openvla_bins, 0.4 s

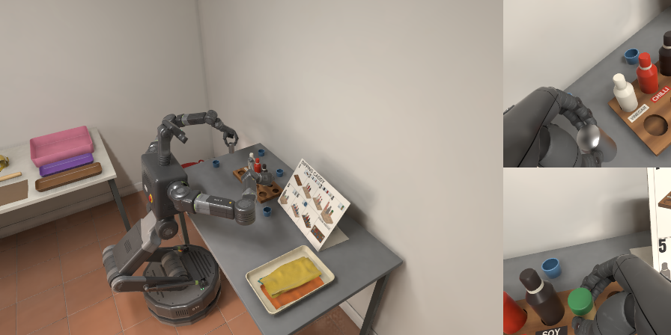R 78 64 1934, -6 17 98, 99 -7 8, 25, tips 15 27 124, 23 67 125, 6 68 125, -10 43 56, -22 42 50. L -133 -152 2101, 8 90 44, -95 20 -23, 28, tips 15 -25 124, 24 -67 125, 6 -67 125, -10 -43 56, -22 -42 51. Base. Camera 1281, -2 -81 -58

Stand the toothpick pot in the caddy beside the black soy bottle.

147 127 142 135 130 129 28 128 128 128 128 128 128 128 128 128 128 128 128 128 128 128 128 128 128 128 128 128 34 128 128 128 128 128 128 128 128 128 128 128 128 128 128 128 128 128 128
